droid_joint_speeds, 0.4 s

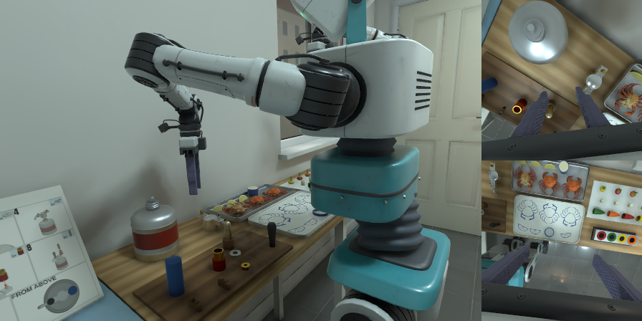R joints 166 62 -129 100 -53 115 -146, 330 -370 482, 0 0 -100, 0 -100 0, 128. L joints 109 26 -118 86 -71 73 95, 512 139 192, 0 0 -100, 65 -76 0, 56. Torso joints 404. Base. Camera -166 671 441, 65 -73 -20, -75 -66 -6

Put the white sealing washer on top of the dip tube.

[0.00, 0.00, 0.00, 0.00, 0.00, 0.00, 0.00, 0.00, 0.04, 0.28, 0.01, 0.82, -0.28, -0.11, -0.65, 0.56, 0.000, 0.000, 0.000, 0.000]
